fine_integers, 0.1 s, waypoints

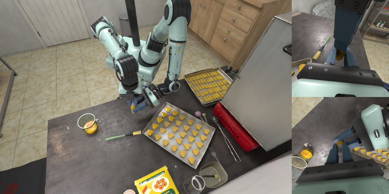R 363 224 135, 0 0 -100, -39 92 0, 17. L 363 225 94, 68 -63 -38, -68 -73 0, 28. Camera 703 454 693, -56 -26 -79, -40 91 -2
36298,22438,13548,6298,-30744,48,1711,36331,22459,9351,21509,-8442,14467,2774

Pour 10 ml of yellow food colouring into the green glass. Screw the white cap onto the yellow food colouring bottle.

36335,22468,13405,-7513,-30529,-32,0,36318,22506,9340,21503,-8387,14479,0
